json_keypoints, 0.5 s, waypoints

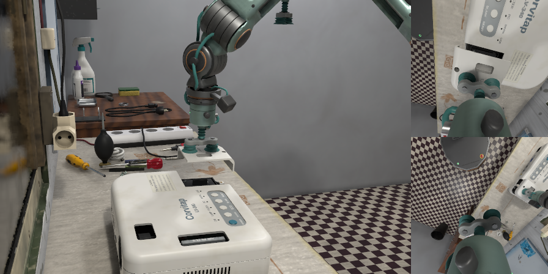R 455 51 1139, 0 0 -100, 0 100 0, 40. L 532 302 884, 5 -3 -100, 71 70 1, 0. Camera 128 1036 1154, 45 -85 -28, -88 -48 2
{"right": {"points": [455.2, 50.6, 1258.8, 455.2, 20.6, 1138.8, 455.2, 80.6, 1138.8]}, "left": {"points": [526.5, 305.3, 1003.6, 539.4, 308.5, 884.0, 525.1, 294.5, 883.7]}}

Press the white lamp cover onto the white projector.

{"right": {"points": [455.8, 50.1, 1258.6, 455.8, 20.1, 1138.6, 455.8, 80.1, 1138.6]}, "left": {"points": [524.9, 307.7, 992.6, 538.3, 311.0, 872.9, 524.0, 297.0, 872.6]}}
